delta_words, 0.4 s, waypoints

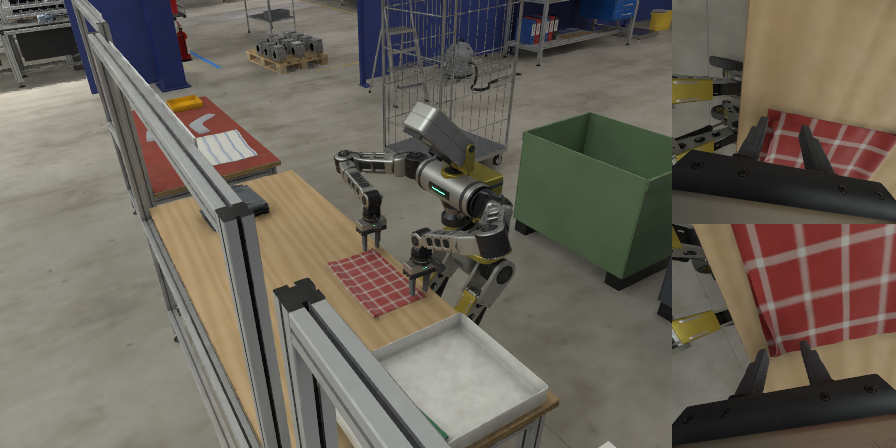R 70 1145 1743, -4 100 -2, -89 -4 -46, 44. L 218 1146 1453, -4 100 -2, -88 -5 -46, 44. Base. Camera 1977, -3 51 86, 100 6 0

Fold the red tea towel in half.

R right 4 up 34 away 4 tipaway 1 tipright 2 L right 5 up 34 away 1 tipaway 1 tipright 2 B500500500
